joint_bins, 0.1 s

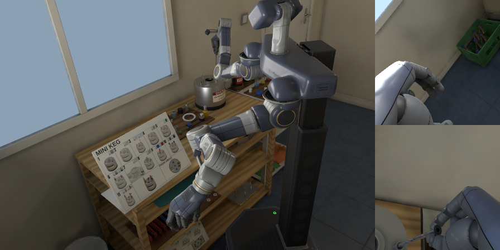R joints 70 71 23 68 -15 -96 -18, 190 -786 343, 1 -4 -100, 27 -96 4, 0, tips 15 36 124, 16 54 126, 6 45 63, -10 43 56, -22 41 51. L joints 3 73 69 97 -38 -99 -64, 445 501 258, 0 0 -100, -95 -33 0, 45, tips 15 -17 124, 24 -76 126, 7 -77 125, -10 -40 66, -21 -39 60. Torso joints 602. Base. Camera 406 1125 979, 1 -85 -52, -100 4 -8

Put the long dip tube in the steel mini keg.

128 127 128 128 128 129 128 0 128 128 128 128 128 128 128 128 128 128 128 128 128 128 128 128 128 128 128 128 128 128 118 128 128 128 128 128 128 128 128 128 128 128 128 128 128 128 128 128 128 128
